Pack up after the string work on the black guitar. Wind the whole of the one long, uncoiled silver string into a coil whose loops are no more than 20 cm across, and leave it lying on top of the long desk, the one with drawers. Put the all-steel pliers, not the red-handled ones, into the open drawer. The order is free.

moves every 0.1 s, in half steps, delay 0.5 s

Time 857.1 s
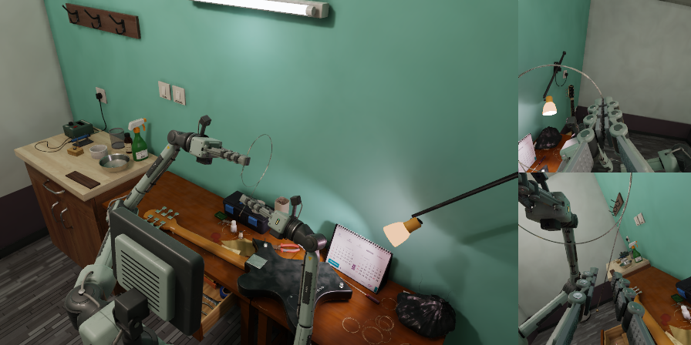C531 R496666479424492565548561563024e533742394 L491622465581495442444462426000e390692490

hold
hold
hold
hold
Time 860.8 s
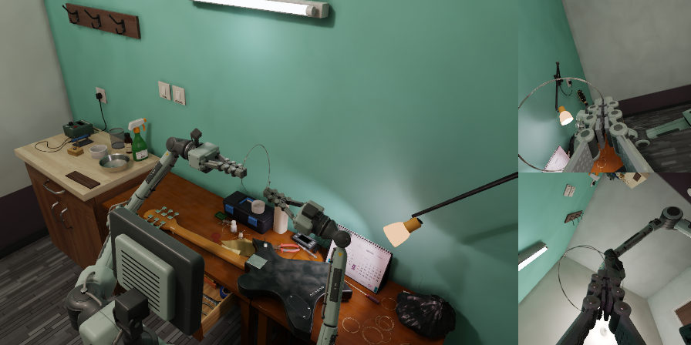C531 R510652471419489557443534426000e549727386 L489630464580500440440503420000e389697490

R488494504475528454500
R490500503504526459500
R491506502535522464500
R493510500552520466500
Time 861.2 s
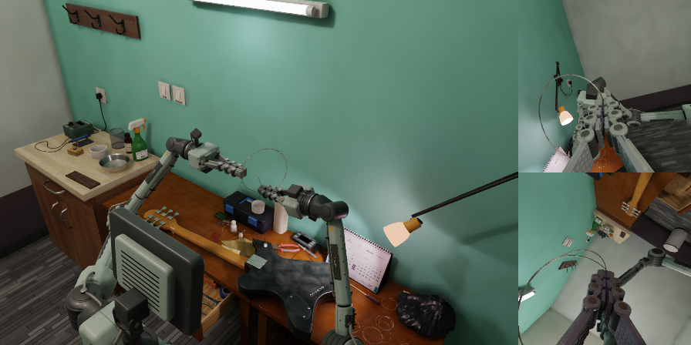C531 R507651473437534570440535428000e557700383 L489630463580500440440504420000e389697490

R490508500556518468500
R487508500556516471500
R490508500556516475500e510572483 Le498500501
R491508502559514486500e489618508
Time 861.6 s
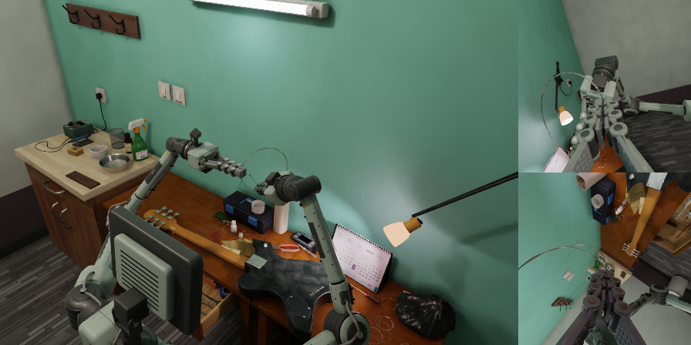C531 R504651473466548581440555442000e557688381 L489630464580500440440504420000e389697490

R495508504559512496500e463658528
R501504502544510502500e456632528
R503502500527506502500e465584516
R501500502518504501500e471558512
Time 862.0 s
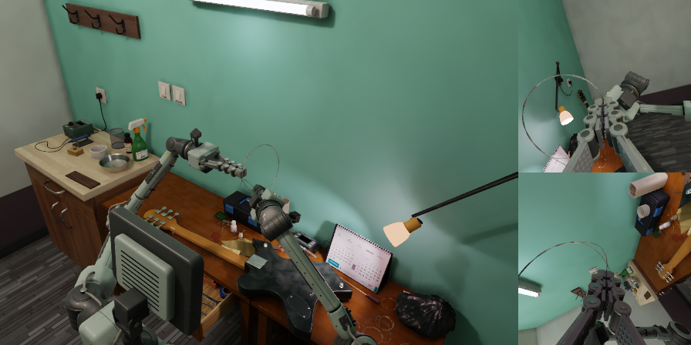C531 R502652473486514598451585481000e561700374 L489630463580500440440504420000e389697490

R500502503516504501500e468554514
R497502502516502501500e443574528
R496500501516502501500e410596543
R493500500516502501500e363612560
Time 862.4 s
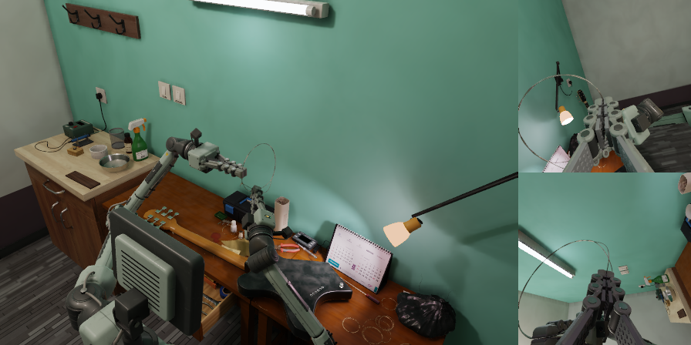C531 R501653473493481598452587513000e554726379 L489630464580500440440504420000e389697490

R497500500516504501500e312614569
R505504504521506502500e286600551
R507506502531510502500e310578513
R506504501530510503500e380550490
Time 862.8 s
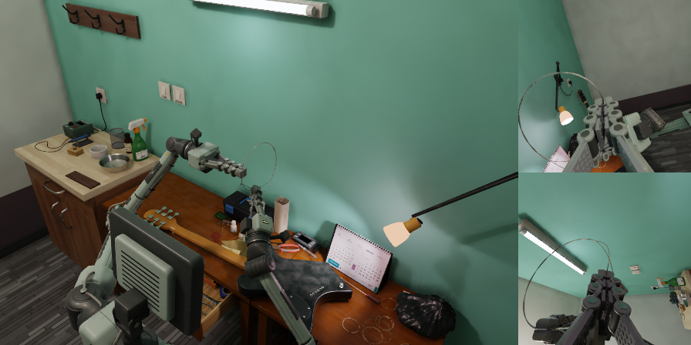C531 R501653473494469595452584524000e542742385 L489630464580500440440504420000e389697490

hold
R500502500
hold
hold
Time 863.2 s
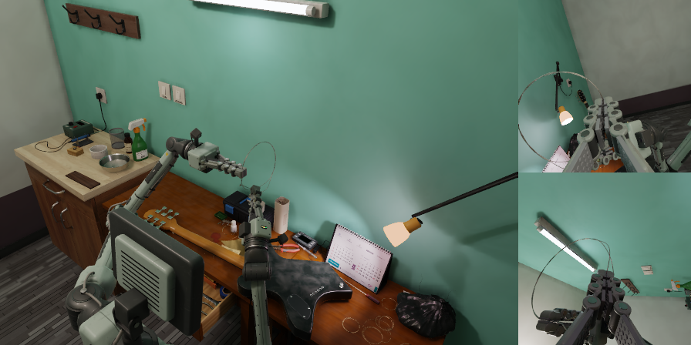C531 R501654473498454589452579540000e502763394 L489630463580500440440504420000e389697490

hold
hold
hold
R500500500500500500514
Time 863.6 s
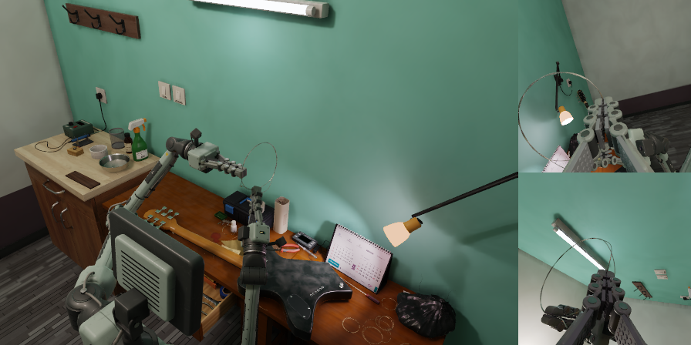C531 R502654473501448586453575546000e496766393 L489630464580500440440504420000e389697490

hold
hold
hold
hold
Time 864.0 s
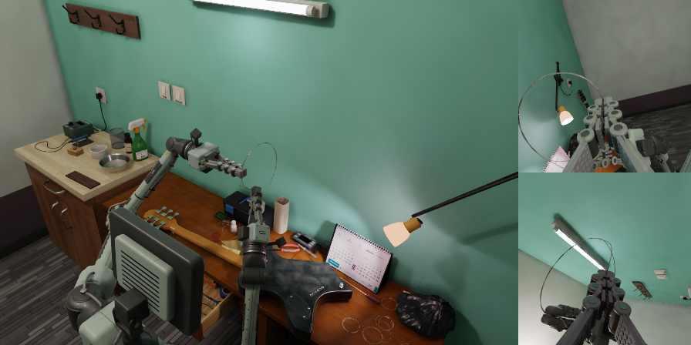C531 R501654473501448586453575546000e496766393 L489630464580500440440504420000e389697490

hold
hold
hold
hold
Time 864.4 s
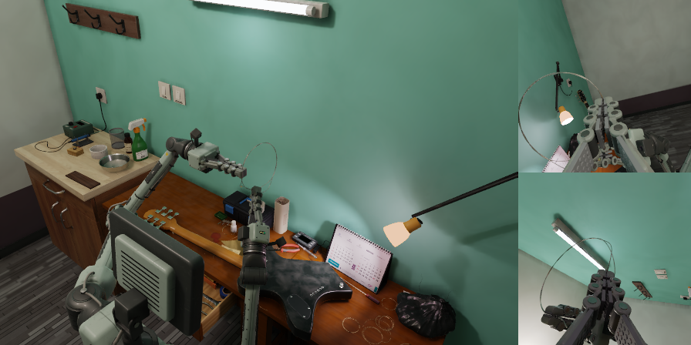C531 R501654473501448586453575546004e496766393 L489630464580500440440504420000e389697490

R499502496 L500494510492496499500
R500506490 L500488523482492496500
R499508488 L498486531477490492500
R500506487 L498486531477488492500
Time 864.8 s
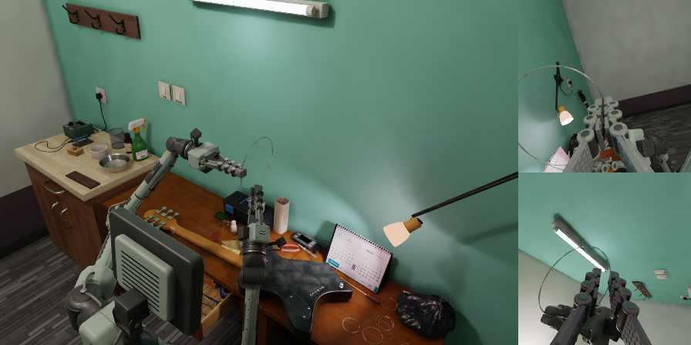C531 R502654473501448586453575546014e496766393 L489630463580500440440504420000e389697490

R500506487 L498486527484492495500
R500508487500500500506 L499488518
R504508492486496501500 L500494510
R508508497468490501500
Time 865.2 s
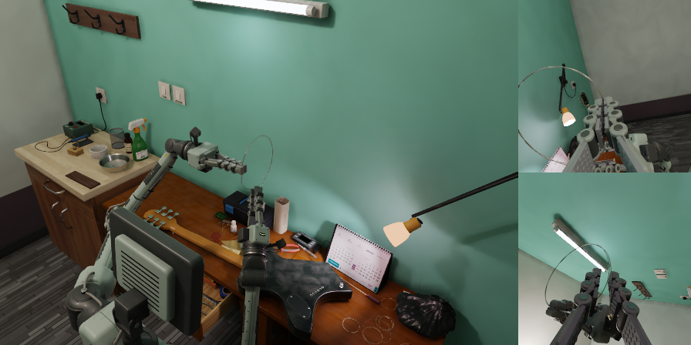C531 R501655472501448586453575546014e496767391 L489628468583491445444496417000e387700490

R512508499450486503500 L502498499498500501500
R516510498436482505500e588400567 L504498499498500504500
R516512495434480505500e597382560 L504498499496502505500
R515514494435478504504e605380536 L503498498493504508500
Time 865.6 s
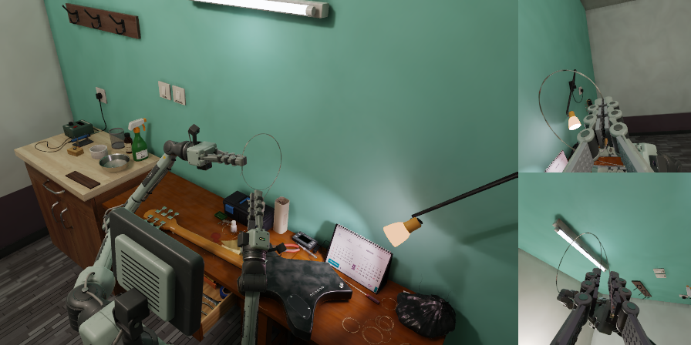C531 R502657469500452588452577542014e497767390 L489626472584486448447491416000e386701490

R516510491449474498500e588404514 L505496496493504510500
R516506488469468496500e565440494 L505494496492504513500
R510504487494458495500e548486474 L506494495491504514500
R509500486516452495500 L508494497491506514500
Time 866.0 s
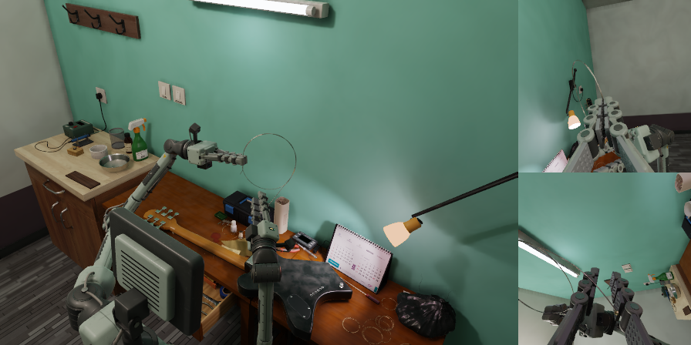C531 R505659469488492599446584500020e514748402 L489625472584487448447489416000e386699490

R508498484534446495500 L509494496491506514500
R505496484542440493500 L506494495489506516500
R505496484545440494500e473516510 L506494495489504516500
R507496482545442494500e474498522 L508494497491504514500
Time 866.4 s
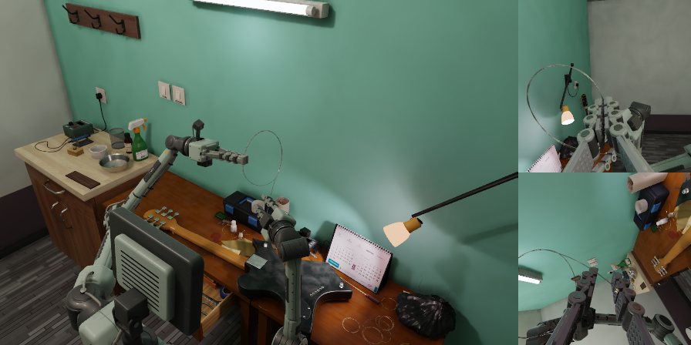C531 R507660466464517592454582467024e530735402 L490624471584491446445478419000e388696490

R507496482542452489500 L505494496493504510500
R510492483540466483500 L505496496494504509500
R509488486536492471500 L503498498495502506500
R512486489531518462500 L502498499496502505500
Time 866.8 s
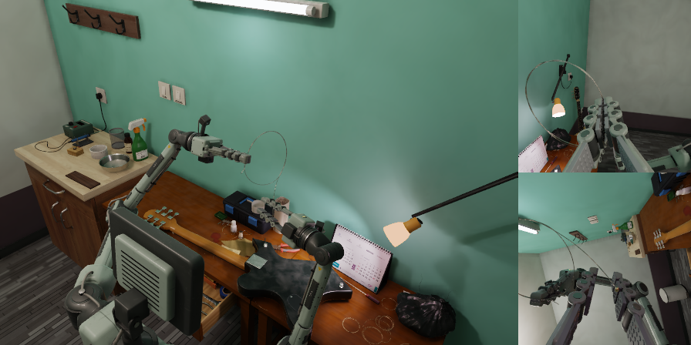C531 R509660462425493565473594478024e527741400 L492623470582497443446464424000e390691490

R510486493525526464500e526482491
R508490497518522474500 L502498499498500501500
R504496499509514486500
R502498499504506495500 L500500500
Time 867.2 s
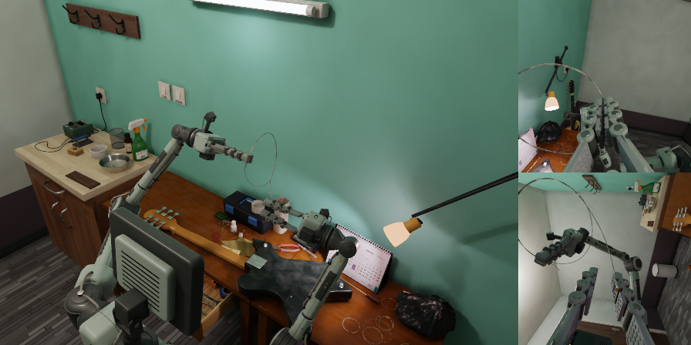C531 R511658459412490547488599499024e527736403 L493622469580500441446458427000e393688490

hold
hold
hold
hold
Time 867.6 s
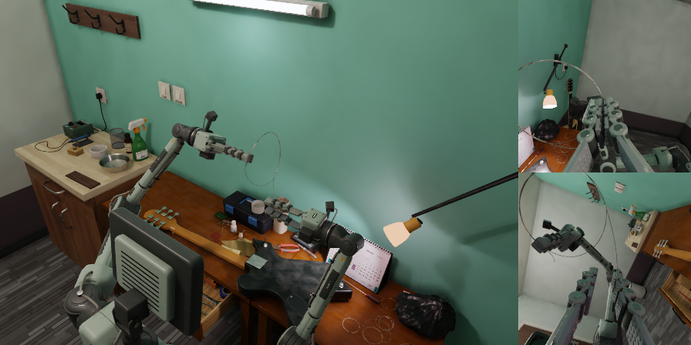C531 R513656458420500560510599513024e532733402 L494622469580500440446456428000e393687490

hold
hold
hold
hold
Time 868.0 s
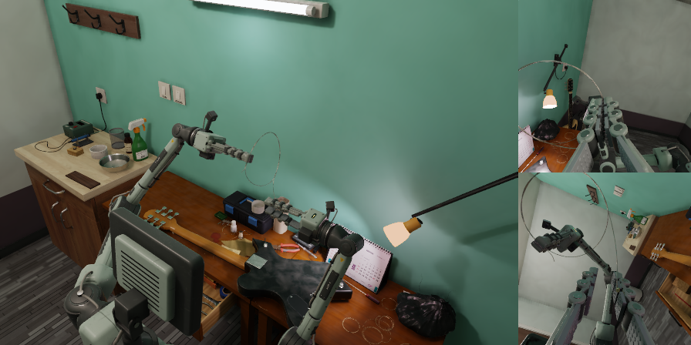C531 R513656458420500560511598514024e532733401 L493621469580500440446456428000e393687490

hold
hold
hold
hold
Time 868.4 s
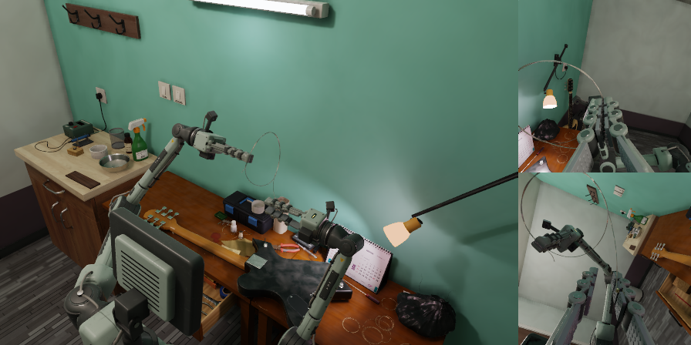C531 R513656458420500560510598514024e532733401 L493622469580500440446456428000e393688490

hold
hold
hold
hold
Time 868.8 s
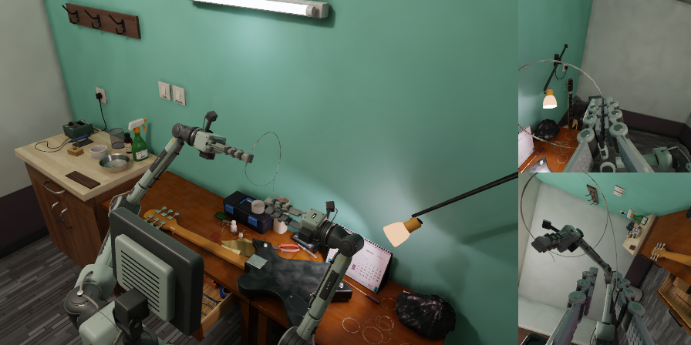C531 R513656458420500560510598514024e532733401 L493622469580500440446456428000e393688490

hold
hold
hold
hold
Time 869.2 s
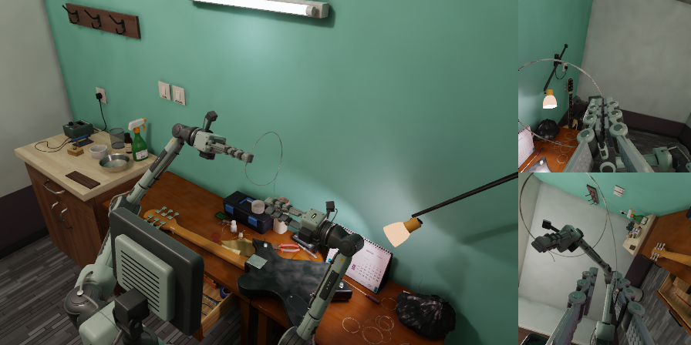C531 R513656458420500560510598514024e532733401 L493622469580500440446456428000e393688490

hold
hold
hold
hold
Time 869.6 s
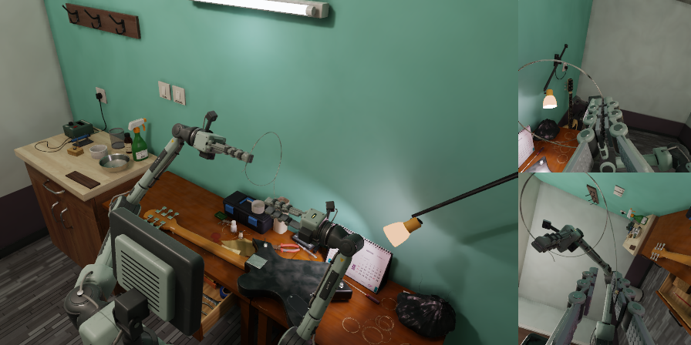C531 R513656458420500560510598514024e532733401 L493621469580500440446456428000e393688490

hold
hold
hold
hold
